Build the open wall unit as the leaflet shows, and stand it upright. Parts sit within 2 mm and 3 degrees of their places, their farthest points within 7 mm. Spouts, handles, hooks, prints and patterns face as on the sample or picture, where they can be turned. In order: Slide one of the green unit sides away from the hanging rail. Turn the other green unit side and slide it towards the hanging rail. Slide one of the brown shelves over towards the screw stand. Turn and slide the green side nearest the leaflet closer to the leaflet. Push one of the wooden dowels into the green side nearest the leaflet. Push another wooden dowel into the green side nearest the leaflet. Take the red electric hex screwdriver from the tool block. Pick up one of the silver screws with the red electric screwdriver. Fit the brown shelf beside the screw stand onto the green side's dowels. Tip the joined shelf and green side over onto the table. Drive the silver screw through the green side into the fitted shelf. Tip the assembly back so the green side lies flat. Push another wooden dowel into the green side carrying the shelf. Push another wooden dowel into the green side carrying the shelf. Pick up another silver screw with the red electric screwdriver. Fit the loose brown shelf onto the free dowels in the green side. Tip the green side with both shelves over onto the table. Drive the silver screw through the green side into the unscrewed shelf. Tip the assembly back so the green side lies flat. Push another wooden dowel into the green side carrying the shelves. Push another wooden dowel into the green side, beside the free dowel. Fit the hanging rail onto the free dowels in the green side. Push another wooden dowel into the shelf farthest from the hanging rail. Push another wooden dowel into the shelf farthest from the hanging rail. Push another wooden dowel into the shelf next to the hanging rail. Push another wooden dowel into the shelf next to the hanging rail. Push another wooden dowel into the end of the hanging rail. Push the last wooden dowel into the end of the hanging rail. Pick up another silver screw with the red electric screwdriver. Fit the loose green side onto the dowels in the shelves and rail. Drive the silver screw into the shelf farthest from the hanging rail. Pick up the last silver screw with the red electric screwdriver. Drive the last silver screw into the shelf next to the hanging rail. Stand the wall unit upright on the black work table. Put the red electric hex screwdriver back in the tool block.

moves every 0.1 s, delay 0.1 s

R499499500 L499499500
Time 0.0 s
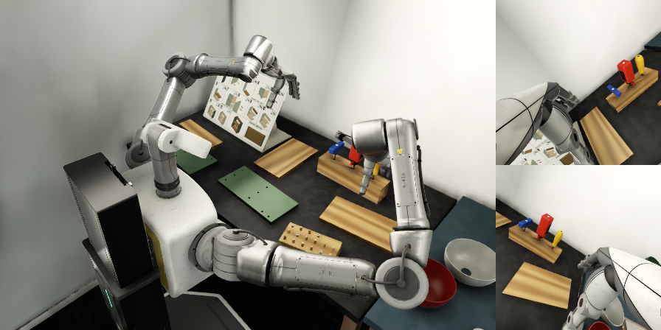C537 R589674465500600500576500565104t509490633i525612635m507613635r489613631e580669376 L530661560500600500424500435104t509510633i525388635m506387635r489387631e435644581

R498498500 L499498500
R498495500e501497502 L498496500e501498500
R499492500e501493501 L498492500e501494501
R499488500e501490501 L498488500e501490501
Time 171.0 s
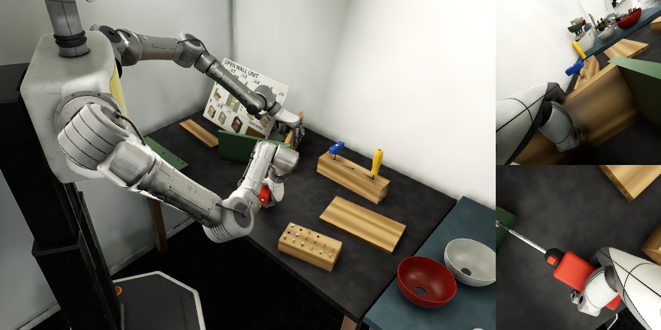C537 R507733515427558537553581477000t517538630i524560633m505543625r489555627e487673424 L545724587520598494407521531009t516468633i526443636m505442635r489441632e439631600

R501498503t492520494r500499499 Lt504465486
R501498504t492520493 Lt504465486
Rt492520493i498490497 Lt504465486
R501498504t492520493r499500500 Lt504465486
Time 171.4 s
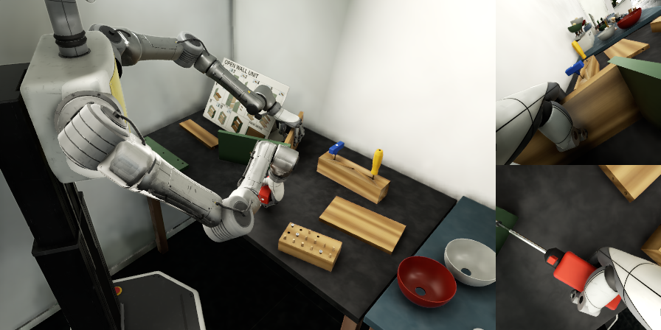C537 R507733515427558536553581477000t517538630i525560633m505543625r489554627e487673424 L545724587520598494407521531009t516468633i526443636m505442635r489441632e439631600

Rt492520493 Lt504465486
R501498504500499501500t492520493i498489496 Lt504465486
Rt492520493 Lt504465486
Rt492520493r501499500 Lt504465486
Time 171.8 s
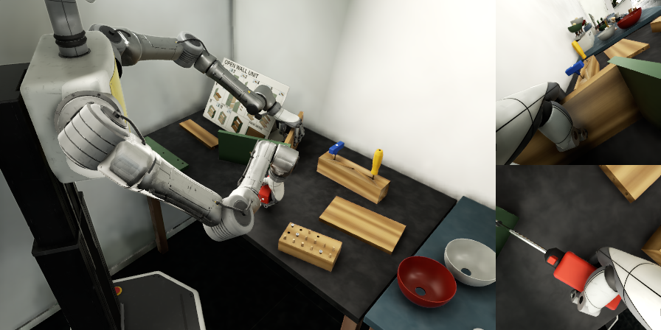C537 R508733516428558537554581477000t517538630i524560633m505543625r488555627e487673425 L545724587520598494407521531009t516468633i526443636m505442635r489441632e439631600

R501498504t492520493 Lt504465486
Rt492520494 Lt504465486
Rt492520493 Lt504465486
R501498504t492520493 Lt504465486
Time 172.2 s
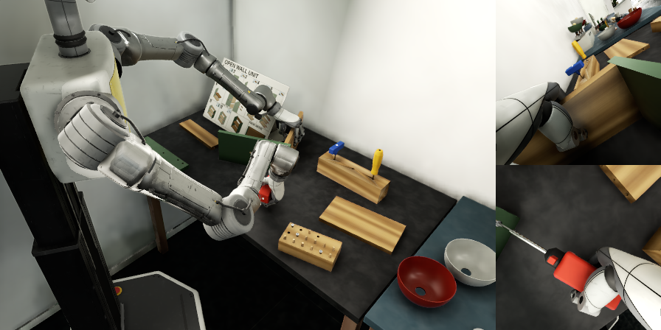C537 R508733517428558537554581477000t517538630i524560633m505543625r489555627e487672425 L545724587520598494407521531009t516468633i526443636m505442635r489441632e439631600

Rt492520493 Lt504465486
R501498504t492520493i499489496 Lt504465486
Rt492520493 Lt504465486
Rt492520494 Lt504465486
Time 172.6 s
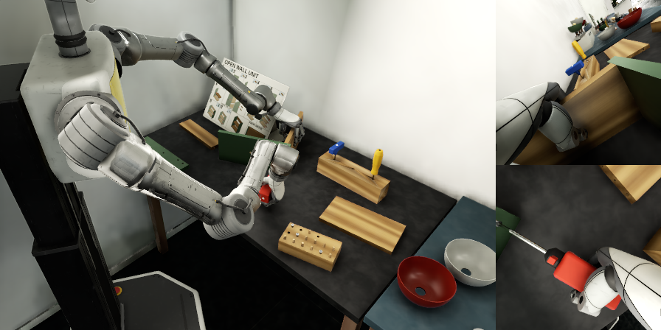C537 R508733517428559537554581477000t517538630i524559633m505543625r489555627e487672426 L545724587520598494407521531009t516468633i526443636m505442635r489441632e439631600

Rt492520494i498492498 Lt504465486
Rt492520493 Lt504465486
Rt492521493i499490497 Lt504464486
Rt492521493i499487495 Lt504464486
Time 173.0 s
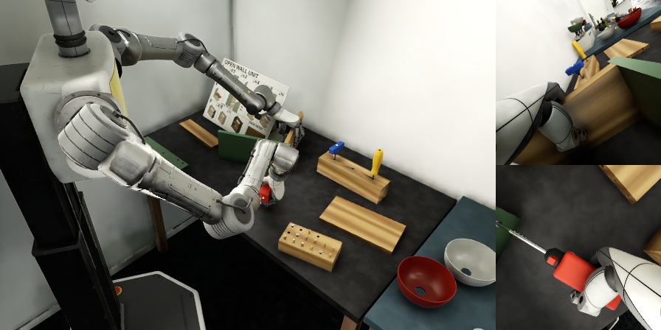C537 R508733517428559537554581477000t517538630i524560633m505543625r489555627e487672426 L545724587520598494407521531009t516468633i526443636m505442635r489441632e439631600

Rt492521493i498489496 Lt504464486
Rt492521493i498491497 Lt504464485
Rt492521493 Lt504464486
Rt492521493i498490497 Lt504464486
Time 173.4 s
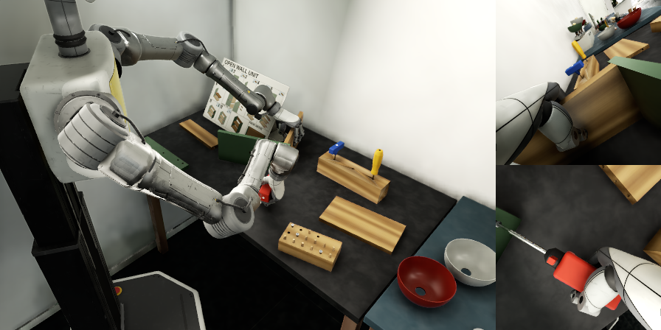C537 R508733517428559536554581477000t517538630i525559633m505543625r489555627e487672427 L545724587520598494407521531010t516468633i526443636m505442635r489441632e439631600

Rt492521493 Lt504464486
Rt492521493 Lt504464486
Rt492521493i499489496 Lt504464486
Rt492521493i499488496 Lt504464486
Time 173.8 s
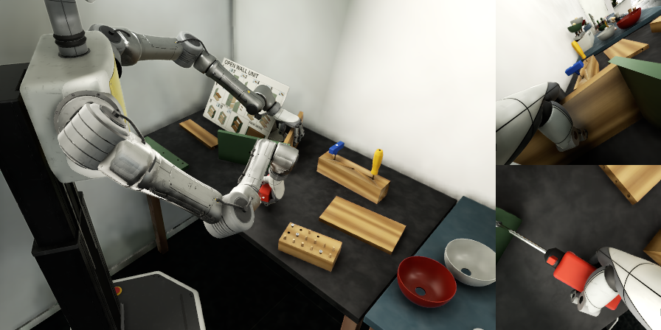C537 R508733518428559536554581477000t517538630i524560633m505543625r489555627e487672427 L545724587520598494407521532010t516468633i526443636m505442635r489441632e439631600

Rt492521493i499489496 Lt504464486
Rt492521493i498491497 Lt504464486
Rt492521493 Lt504464486
Rt492521493 Lt504464486
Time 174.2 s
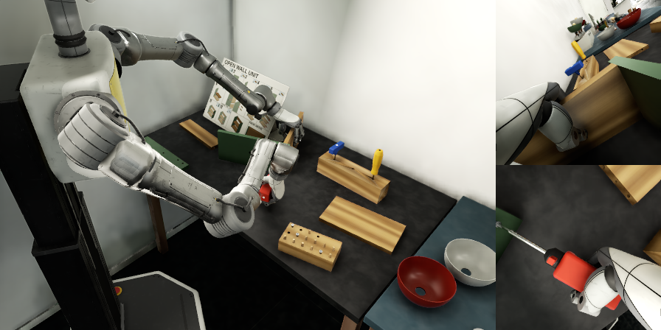C537 R508733518428559536554581477000t517538630i525559633m505543625r489555627e487672427 L545724587520598494407521532010t516468633i526443636m505442635r489441632e439631600

Rt492521493i498489496 Lt504464486
Rt492521493 Lt504464486
Rt492521493i499490497 Lt504464486
Rt492521493 Lt504464486
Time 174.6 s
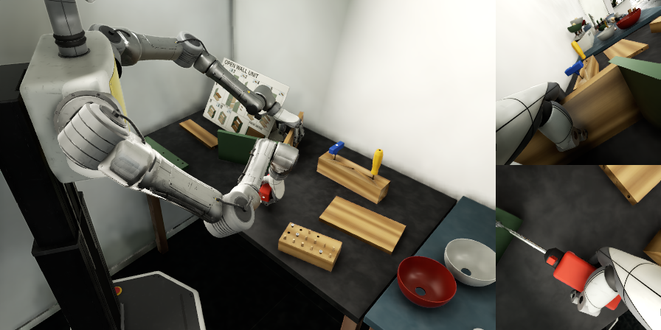C537 R508732518428559536555581477000t517538630i524559632m505543625r489555627e487672427 L545724586520598494407521532010t516468633i526443636m505442635r489441632e439631600

Rt492521493i499491497 Lt504464486
Rt492521493i498491497 Lt504464486
Rt492521493 Lt504464486
Rt492521493i498490497 Lt504464486
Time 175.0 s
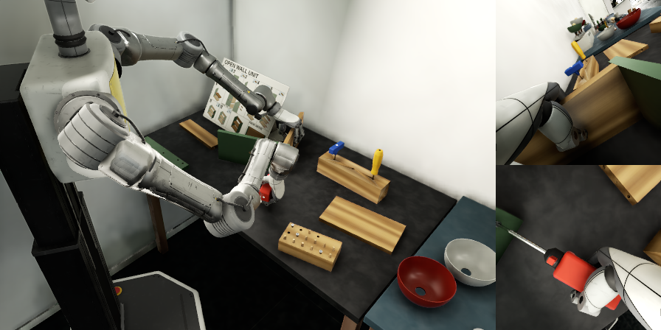C537 R508733518428559536554581477000t517538630i525559633m505543625r489555627e487672427 L545724586520598494407521532010t516468633i526443636m505442635r489441632e439631600

Rt492521493i498489496 Lt504464486
Rt492521493i498490497 Lt504464486
Rt492521493 Lt504464486
R501499500t492521493 Lt504464486
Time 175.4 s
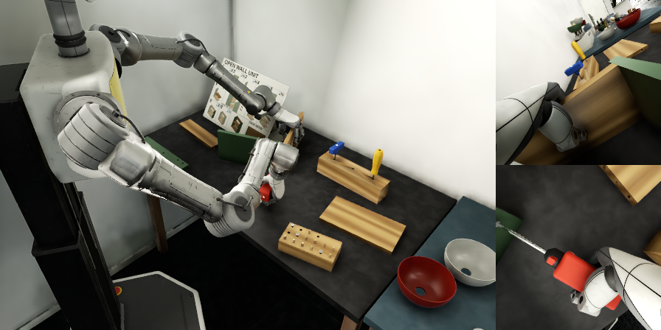C537 R508732518428559535554581477000t517538630i525559633m505543625r489555627e487672427 L545724586520598494407521532010t516468633i526443636m505442635r489441632e439631600

R501499502t492521493i498489496 Lt504464486
R502499503t492521493 Lt504464486
R502499503501499502500t492521493 Lt504464486
R502499503t492521493i498488496 Lt504464486
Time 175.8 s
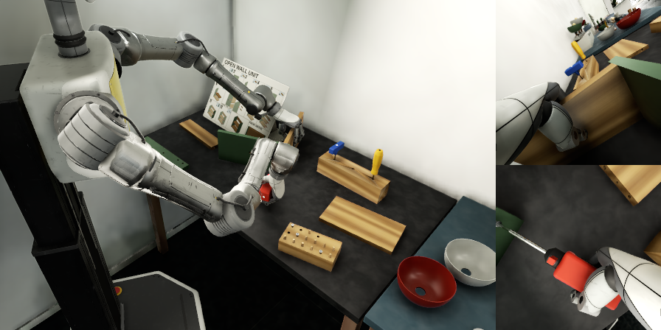C537 R508733518428559536554581477000t517538630i524559633m505543625r489555627e487671428 L545724586520598494407521532010t516468633i526443636m505442635r489441632e439631600

R502499503501499502500t492521493i499489496 Lt504464485
R502498503t492521493i499490497 Lt504464485
R501498504t492521493i499491497 Lt504464486
Rt492521493i498492498 Lt504464486
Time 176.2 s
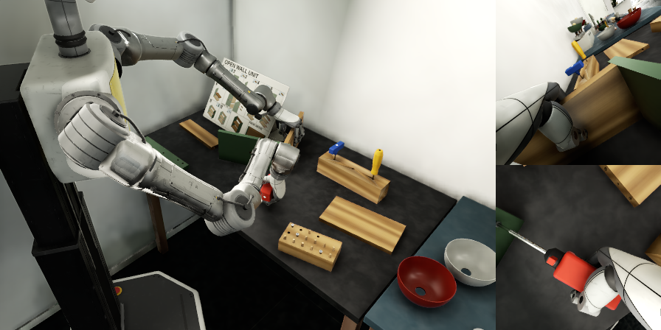C537 R509733519428559536555581477000t517538630i525559633m505543625r489555627e487671428 L545724587520598494407521532010t516468633i526443636m505442635r489441632e439631600

R501498504t492521493 Lt504464486
Rt492521493i498491497 Lt504464485
R501498504t492521493i498488496 Lt504464485
Rt492521493i498489496r499500500 Lt504464486
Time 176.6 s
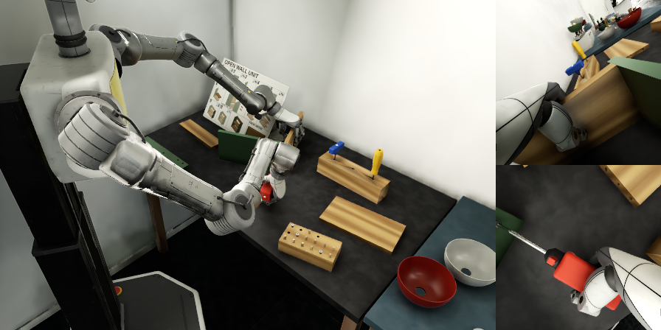C537 R509733519428559536555581477000t517538630i525560633m505543625r489555627e487671428 L545724587520598495407521532010t516468633i526443636m505442635r489441632e439631600

Rt492521492 Lt504464486
R501497504t492521492 Lt504464485
Rt492521493 Lt504464485
Rt492520493r501499500 Lt504464485
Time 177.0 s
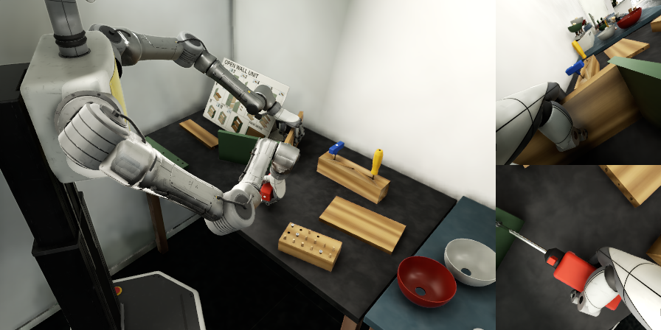C537 R509733519428559536555580477000t517538630i524559633m505543625r488556627e487671429 L545724587520598495407521531010t516468633i526443636m505442635r489441632e439631600

R501498504t492520493 Lt504464486
R501498504t492521493 Lt504464486
Rt492521493i499489496 Lt504464486
R501498504t492521493 Lt504464486
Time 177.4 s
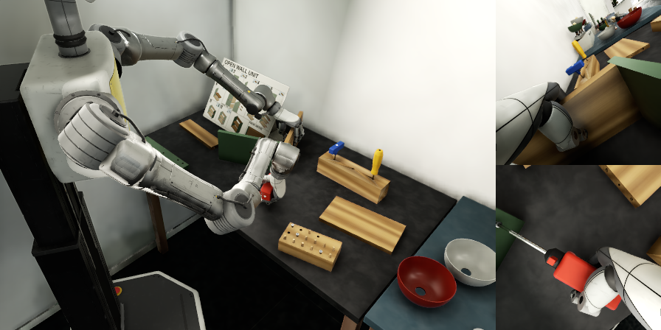C537 R509733520428559536555580477000t517538630i524559633m505543625r489556628e487671429 L545724587520598495407521531010t516468633i526443636m505442635r489441632e439631600

Rt492521493i499490497 Lt504464486
Rt492521493 Lt504464486
R501497504t492521492i498491497 Lt504464485
Rt492521493 Lt504464486
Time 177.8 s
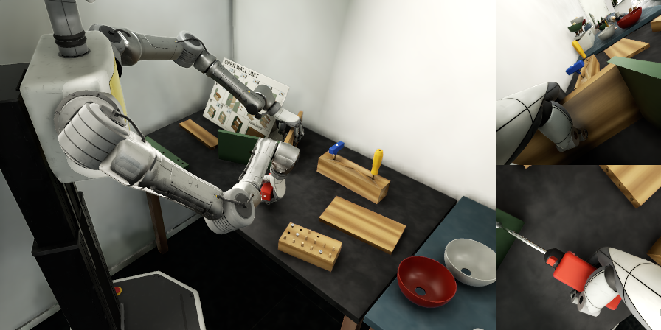C537 R509733520428559536555580477000t517538630i525559633m505543625r489556628e487671429 L545724588520598495407521531010t516469633i526443636m505442635r489441632e439631601

R501497504t492521493i498489496 Lt504464486
Rt492521493 Lt504464486
R501498504t492521492 Lt504464485
Rt492521493i499490497 Lt504464486
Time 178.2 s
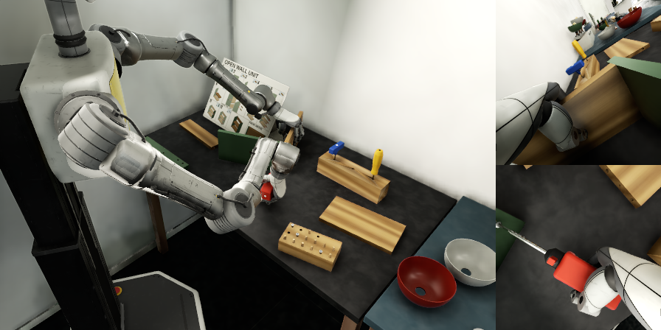C537 R510733520428559536555580477000t517538630i524559633m505543625r489556628e487671429 L545724588520598495407521531010t516469633i526443636m505442635r489441632e439631600

R501497505t492521493 Lt504464486
Rt492521493i499491497 Lt504464486
R500497504t502526490i497486494m500506506r499503502 Lt504464485
Rt502526490 Lt504464485
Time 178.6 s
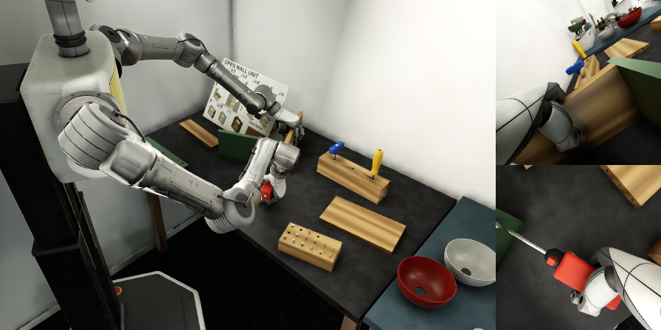C537 R510733520428559536555580477000t517538630i525559633m505543625r489556628e487671430 L545724588520598495407521531010t516468633i526443636m505442635r489441632e439631600

R501497504t502525490m500504504r500501501 Lt504464486
Rt502524491i499489496m500497498r500498499 Lt504464486
Rt501523491m500495496r500497499 Lt504464486
R501498504t501523492 Lt504464486
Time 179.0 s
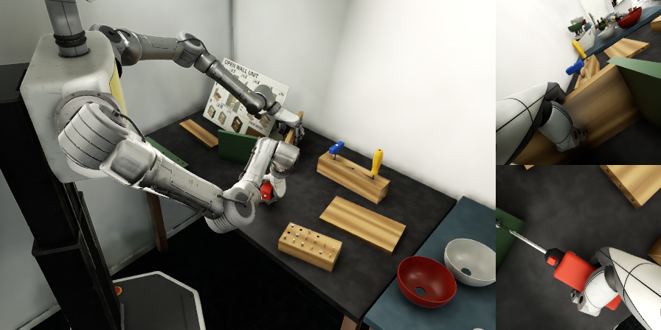C537 R510733521428560536555580477000t517539630i524558632m505548630r489558629e487671430 L545724588520598495407521531010t516468633i526443636m505442635r489441632e439631600

Rt501523491i498490497m500497498r500499500 Lt504464486
R501497504t501523491r500499500 Lt504464485
R501497504t501523491 Lt504464485
Rt501523492m500497498r500498500 Lt504464486
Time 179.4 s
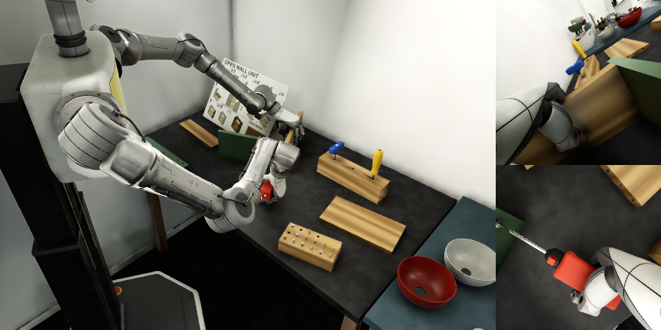C537 R510733521428560536555580477000t517539630i524559632m505546629r489557629e487671430 L545724588520598495407521531010t516468633i526443636m505442635r489441632e439631600

R501498504t501523492i498488496 Lt504464486
Rt501523492 Lt504464486
R501497504t501523492r500497499 Lt504464485
Rt501523492m500497498 Lt504464485
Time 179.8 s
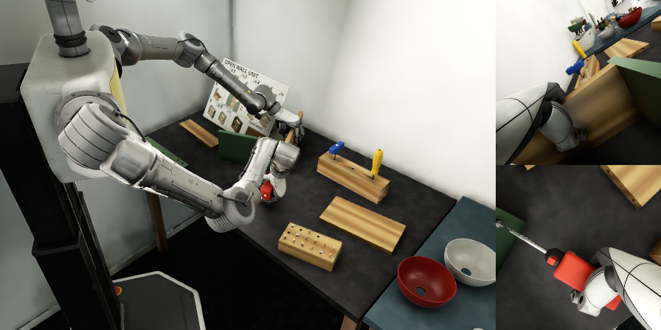C537 R510733521429560536555580477000t517538630i524559633m505546628r488557630e487671430 L545724587520598495407521531010t516468633i526443636m505442635r489441632e439631600

Rt501524491 Lt504464486
R501498504t501524491i499488496 Lt504464486
Rt501524491 Lt504464486
Rt501523492m501497498 Lt504464485
